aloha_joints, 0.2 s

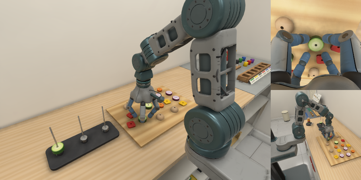R joints 2 1 8 127 0 45 -52, 528 -23 48, 0 0 -100, 66 75 0, 48, tips 0 -34 157, 34 0 158, 0 34 158, -34 0 157. Torso joints 581. Base. Camera 115 343 516, 67 -53 -52, -62 -78 -1
[0.040, 0.019, 0.147, 2.211, -0.003, 0.782, -0.908, 0.30, 0.000, -0.034, 0.157, 0.034, 0.000, 0.158, 0.000, 0.034, 0.158, -0.034, 0.000, 0.157, 0.581, 0.000, 0.000, 0.000]

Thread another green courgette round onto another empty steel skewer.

[0.041, 0.017, 0.183, 2.225, -0.003, 0.733, -0.912, 0.30, 0.000, -0.033, 0.157, 0.034, 0.000, 0.158, 0.000, 0.033, 0.158, -0.035, 0.000, 0.157, 0.581, 0.000, 0.000, 0.000]
